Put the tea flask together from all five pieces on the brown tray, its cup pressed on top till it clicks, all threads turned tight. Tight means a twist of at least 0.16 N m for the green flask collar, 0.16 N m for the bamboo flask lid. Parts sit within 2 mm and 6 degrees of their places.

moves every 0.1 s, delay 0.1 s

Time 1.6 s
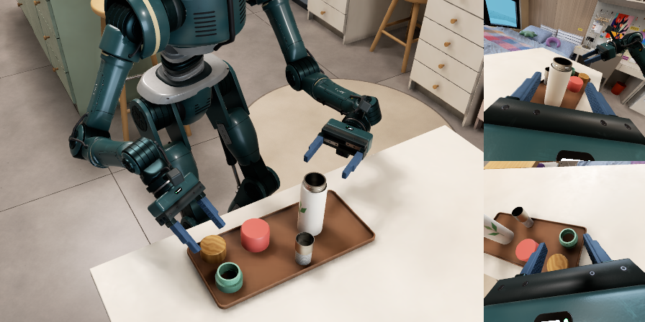C541 R484705424562565455441500419070e404702500 L545696467444512418417499556086e542701579

R502508496
R500501499500501500500 L501500499
L501500500
hold
hold
R504506498 L496501495
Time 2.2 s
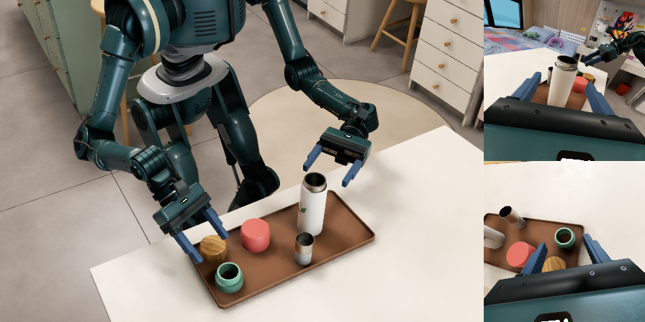C541 R485709422559567454438500421070e407702499 L545698465446512416416500554086e541700577

R510515494 L491503486
R515522490 L486505478
R517525488 L484505475
R515522490 L486505479
R512516492 L489504485
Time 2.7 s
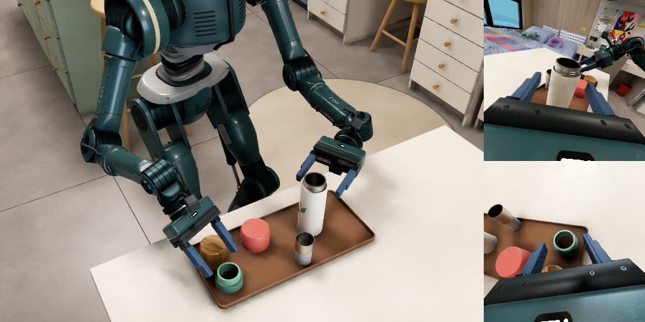C541 R490717418559567454439500421070e412703498 L539700457446512417416500554086e539696571

R507508495 L494502491
hold
R500500500
L500501501
R500500500500500500466 L500501500501500500461
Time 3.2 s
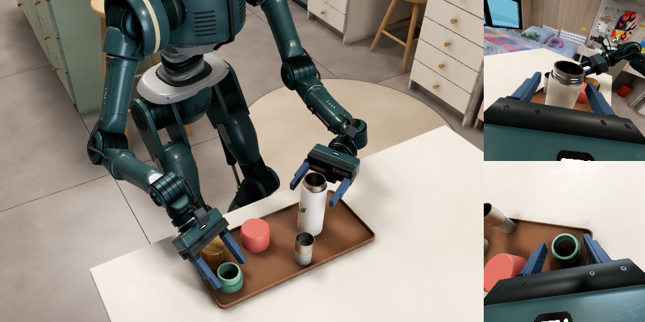C541 R494722416559567454439500421070e415704498 L536701452446512416416500554086e537693567

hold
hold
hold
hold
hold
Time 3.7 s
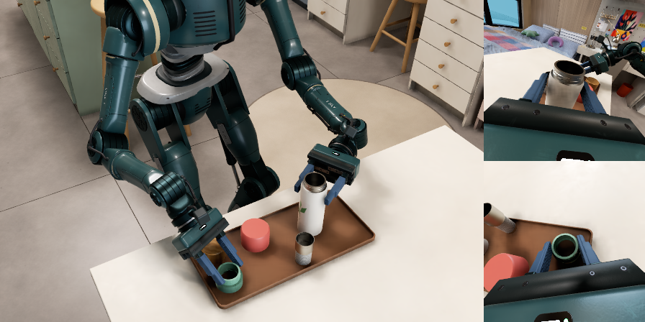C541 R494722416559567454439500421048e415704498 L536701452446513417416500554059e537693567

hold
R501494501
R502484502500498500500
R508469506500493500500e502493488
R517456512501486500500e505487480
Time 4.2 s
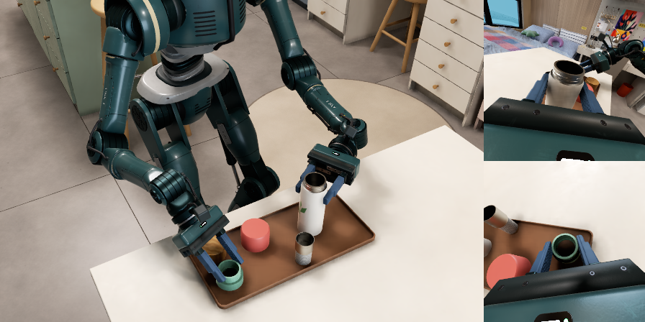C541 R494719417559566455439500420047e415703497 L536701452446512417416500554057e537693567

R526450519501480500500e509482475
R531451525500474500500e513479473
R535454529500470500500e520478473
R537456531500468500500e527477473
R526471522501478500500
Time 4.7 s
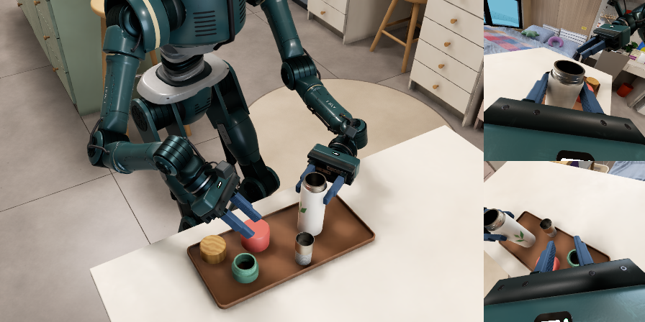C541 R508694427572567481475500403036e421694484 L536701452446512417416500554057e537693567

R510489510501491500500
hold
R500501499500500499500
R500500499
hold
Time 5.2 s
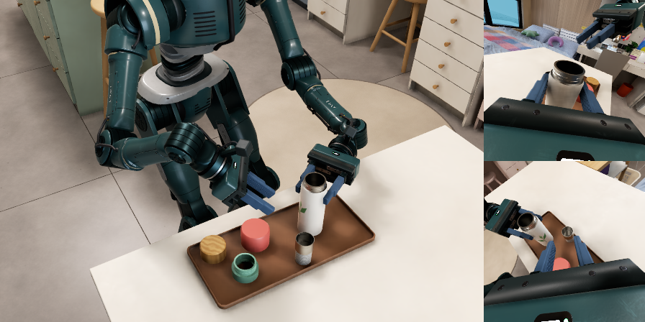C541 R514686433574567497495500400036e427689479 L536701452446513417416500554057e537693567

R499502499
R491511496500499500500
R482521492500498500513
R473532488500498501500
R466539486500498501540
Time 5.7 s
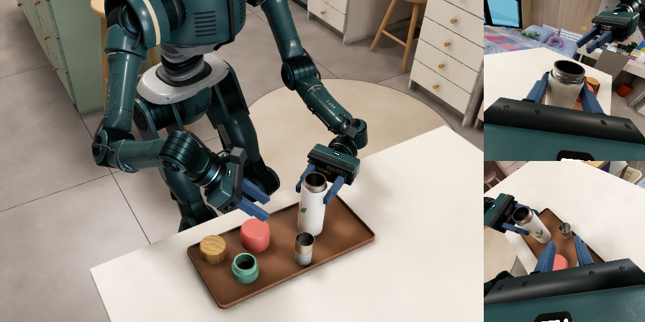C541 R511691432575566498497501400040e424690481 L536701452446513417416500554057e538693567

R464542485500497501500e480508512
R466538486499497500500
R474530489
R482520492500499501500
R492510496
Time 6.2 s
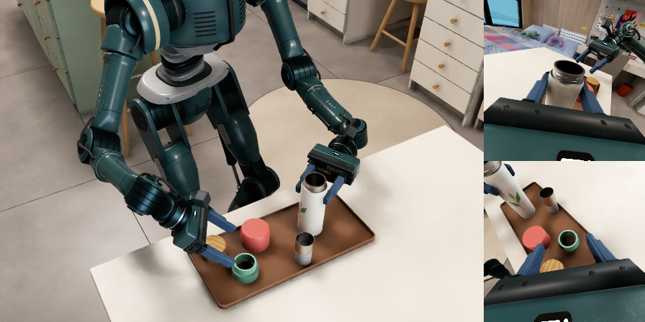C541 R493711424575567501501500400080e414694485 L536701452446513417416500554057e538693567

R497504499
hold
hold
R508509500
R516519500
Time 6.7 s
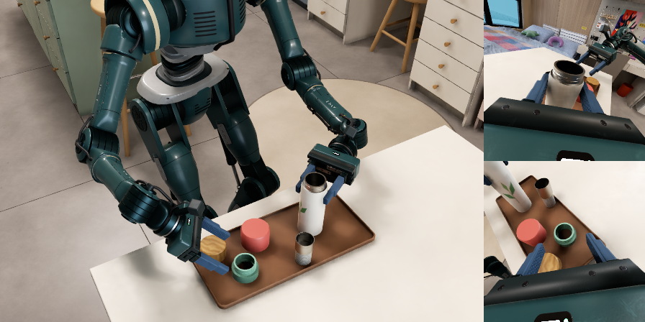C541 R491713423574567501502500400080e413693486 L537701452446513417416500554057e538693567

R522525501
R522524500499500499500
R517519500
R512513500
R506506500
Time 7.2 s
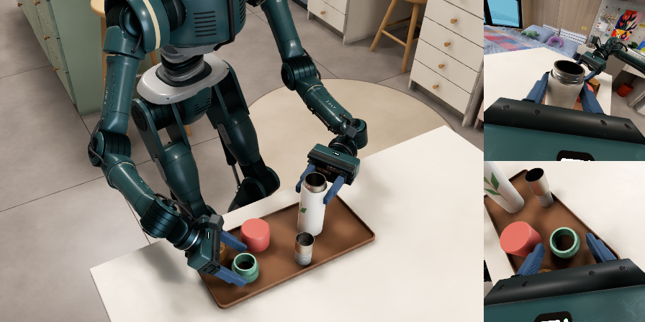C541 R501724424574567501502500400080e420696486 L537701452446513417416500554057e538693567

hold
hold
R500500500500500500466
hold
hold
